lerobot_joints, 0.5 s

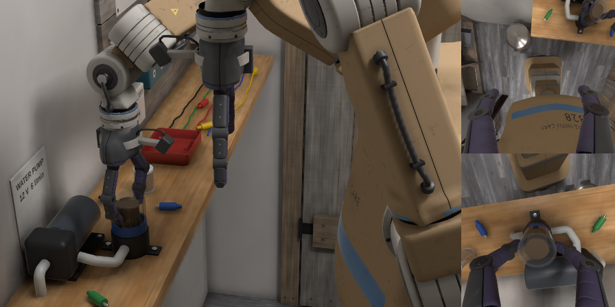R joints 130 2 -129 79 -60 43 95, 452 -134 82, 0 0 -100, 33 94 0, 50, tips 0 -35 146, 0 31 146. L joints 163 -2 -108 86 -76 71 -94, 277 60 285, 0 0 -100, 0 -100 0, 126, tips 0 75 146, 0 -74 147. Torso joints 411. Base. Camera 210 928 707, 6 -89 -44, -100 -6 -1
{"right_j1.pos": 129.6, "right_j2.pos": 1.9, "right_j3.pos": -128.6, "right_j4.pos": 79.2, "right_j5.pos": -60.4, "right_j6.pos": 42.7, "right_j7.pos": 95.0, "right_grip.pos": 40, "right_thumb_x.pos": 0.0, "right_thumb_y.pos": -35.2, "right_thumb_z.pos": 145.5, "right_index_x.pos": 0.0, "right_index_y.pos": 31.3, "right_index_z.pos": 146.2, "left_j1.pos": 162.8, "left_j2.pos": -2.2, "left_j3.pos": -108.0, "left_j4.pos": 86.3, "left_j5.pos": -76.0, "left_j6.pos": 71.1, "left_j7.pos": -94.2, "left_grip.pos": 100, "left_thumb_x.pos": 0.0, "left_thumb_y.pos": 74.6, "left_thumb_z.pos": 146.0, "left_index_x.pos": 0.0, "left_index_y.pos": -74.0, "left_index_z.pos": 146.6, "t1.pos": 410.9, "forward.pos": 0.0, "left.pos": 0.0, "turn_left.pos": 0.0}

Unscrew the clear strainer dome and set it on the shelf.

{"right_j1.pos": 130.6, "right_j2.pos": 1.3, "right_j3.pos": -131.1, "right_j4.pos": 79.7, "right_j5.pos": -57.2, "right_j6.pos": 44.0, "right_j7.pos": 29.3, "right_grip.pos": 28, "right_thumb_x.pos": 0.0, "right_thumb_y.pos": -17.8, "right_thumb_z.pos": 141.8, "right_index_x.pos": 0.0, "right_index_y.pos": 3.2, "right_index_z.pos": 137.3, "left_j1.pos": 162.6, "left_j2.pos": -2.2, "left_j3.pos": -108.0, "left_j4.pos": 86.3, "left_j5.pos": -75.9, "left_j6.pos": 70.9, "left_j7.pos": -94.1, "left_grip.pos": 100, "left_thumb_x.pos": 0.0, "left_thumb_y.pos": 74.6, "left_thumb_z.pos": 146.0, "left_index_x.pos": 0.0, "left_index_y.pos": -74.0, "left_index_z.pos": 146.6, "t1.pos": 411.5, "forward.pos": 0.1, "left.pos": 0.0, "turn_left.pos": 0.0}
